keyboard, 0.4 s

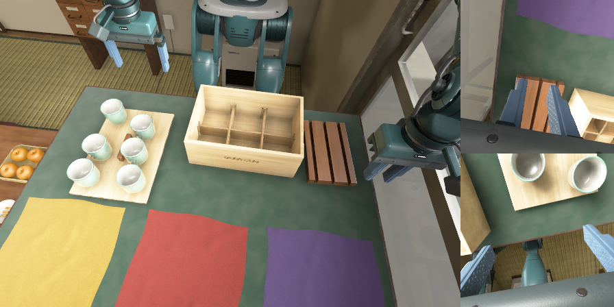R -212 413 513, 0 100 0, -99 0 12, 110. L 295 419 213, 0 100 0, -99 0 13, 26. Base. Camera 1342, 2 85 52, 100 -2 0

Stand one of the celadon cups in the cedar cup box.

B 12 0 0.0
